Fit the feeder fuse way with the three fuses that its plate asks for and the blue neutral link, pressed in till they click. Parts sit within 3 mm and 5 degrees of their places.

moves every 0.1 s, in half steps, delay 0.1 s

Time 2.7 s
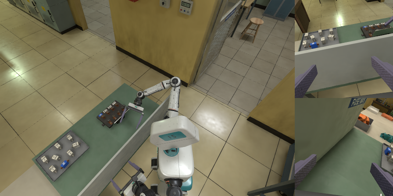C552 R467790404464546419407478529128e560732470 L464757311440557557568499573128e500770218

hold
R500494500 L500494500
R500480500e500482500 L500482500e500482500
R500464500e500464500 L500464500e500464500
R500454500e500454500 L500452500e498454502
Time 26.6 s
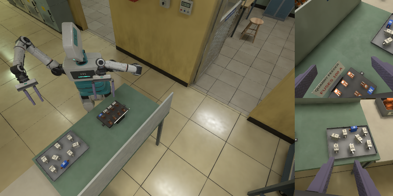C552 R305747426538579451421500438046e256689530 L426747446510579439401500484128e483728507

B501500569
B500500573
R502500500 L502500502 B500500575
B500500576
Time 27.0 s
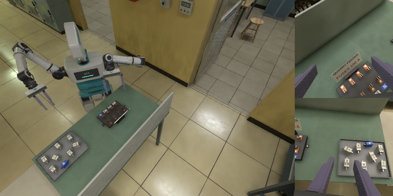C552 R333747417547579461436500423046e263689508 L446747463523579443407500463128e489728535

L500500500 B500500574
B500500568
B500500561
B500500553
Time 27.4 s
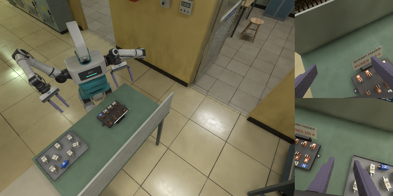C552 R360747414555579471454500411046e273689489 L462747483534579449417500444128e489728562

R498500500 B500500543
B500500531
R498500500 L498500498 B500500518
hold
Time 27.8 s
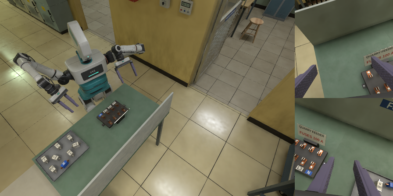C552 R373747415557579477463500407046e279689481 L468747494539579453423500436128e486728575

R496500499 L498500498
hold
hold
hold
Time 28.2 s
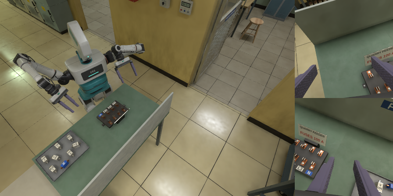C552 R373747415557579477463500407046e278689481 L467747493539579453423500436128e486728575

hold
R497496496
R490488485496498497500
R482478469493498495500
R472470456491498495500e470528482
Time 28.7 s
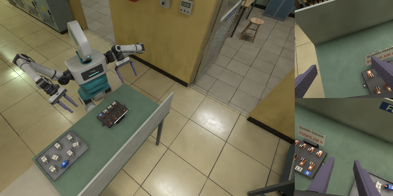C552 R371745412559577475464498407046e276691480 L467747493539579453423500436128e486728575

R459466442489496494500e461538473
R447466428485498492500e458546470
R434470419483498492500e456556468
R423478411485500494500e457566462
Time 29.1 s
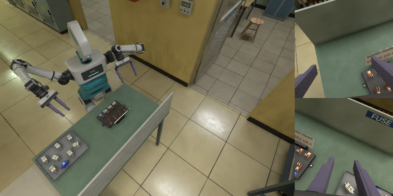C552 R362738399563572470465492407046e269698475 L467747493539579453423500436128e486728575

R412492404487502494500e459572456
R403512398488502496500e464580455
R399534398490504499500e470588452
R400558402494504501500e481592449
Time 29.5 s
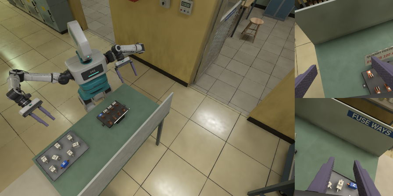C552 R339739375566565463464484408046e259719463 L467747493539579453423500436128e486728575

R407582409497504504500e491592446
R418604418503502504500e501594448
R435620429507502507500e511592449
R451632443511500510500e521586448
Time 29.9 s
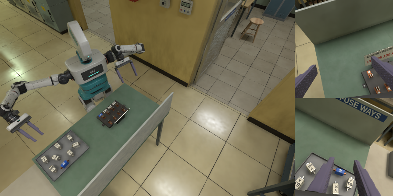C552 R321761358564567463464484408046e259740451 L467747493539579453423500436128e486728575

R467636459513496512500e529580451
R483634474515492512500e532574456
R496626483515492510500e538564461
R505612493515492510500
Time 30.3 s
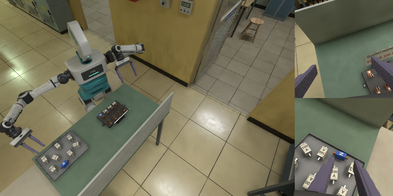C552 R317789351561575474470492405046e267756441 L467747493539579453423500436128e486728575

R510598501513490510500
R513578506511490508500
R511560508509494507500
R507540505505496505500
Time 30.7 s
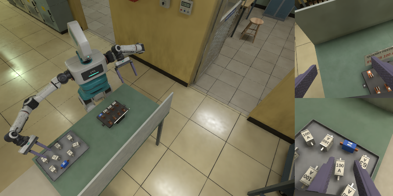C552 R320806352558580484476498403046e273763437 L467747493539579453423500436128e486728575

R504520503504498503500
R502506502
hold
hold
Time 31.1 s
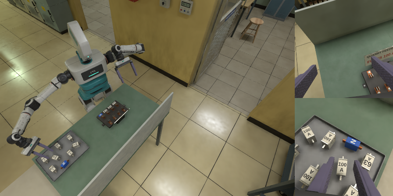C552 R320810352557581487477500403046e275765435 L467747493539579453423500436128e486728575

hold
R502508498
R502516498
R504532499
R506544499
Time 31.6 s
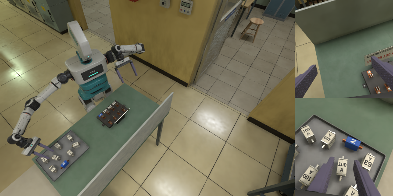C552 R321812352557581487477500403046e275766435 L467747493539579453423500436128e486728575

R510554497498498500500
R510558497
R510552499
R506542499
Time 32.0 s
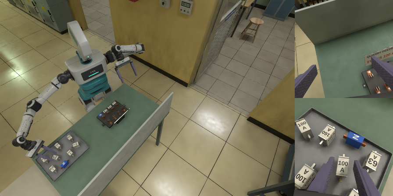C552 R323824352557581487478500402046e276770435 L467747493539579453423500436128e486728575

R504536499
R506534499
R504526499
R502518498
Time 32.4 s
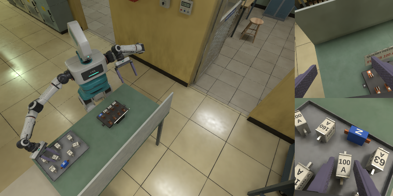C552 R324831352557581487478500402046e278772435 L467747493539579453423500436128e486728575

R502510498
hold
hold
R498498500500500500460
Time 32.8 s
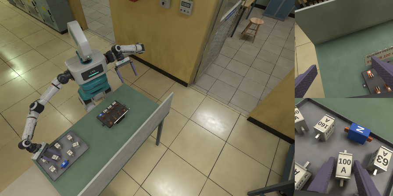C552 R324834351557581487478500402046e279773435 L467747493539579453423500436128e486728575

R498498500500500500460
R500500500500500500460
hold
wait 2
R500500500500500500460
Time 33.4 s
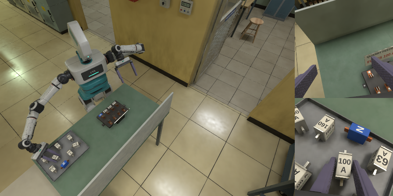C552 R324834351557581487478500402029e279773435 L467747493539579453423500436128e486728575

hold
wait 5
R500492500
R500480500
R500462500
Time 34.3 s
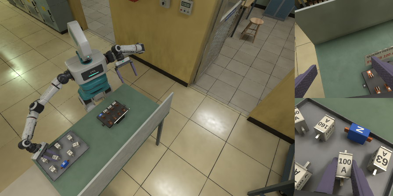C552 R324833351557581487478500402029e279773435 L467747493539579453423500436128e486728575

R500446502
R502428500
R504418503
R518426518500502500500
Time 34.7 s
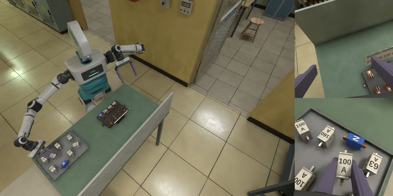C552 R325818352557581487478500402029e276768435 L467747493539579453423500436128e486728575

R533442537500504500500
R551466555500506498500
R564486567500506498500
R573498574500506498500
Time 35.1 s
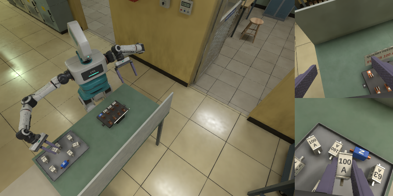C552 R335810362556581484474499404029e266758442 L467747493539579453423500436128e486728575

R574502578502508498500
R574502580502508498500
R574500578500508498500
R575498576500508498500
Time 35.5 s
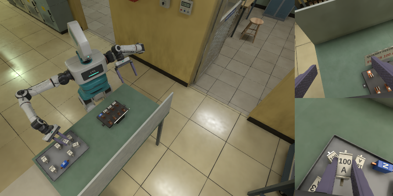C552 R351810379555581480468499405029e262746446 L467747493539579453423500436128e486728575

R575498576500508498500
R572498578502508500500
R574500578502506500500
R574500578502508498500
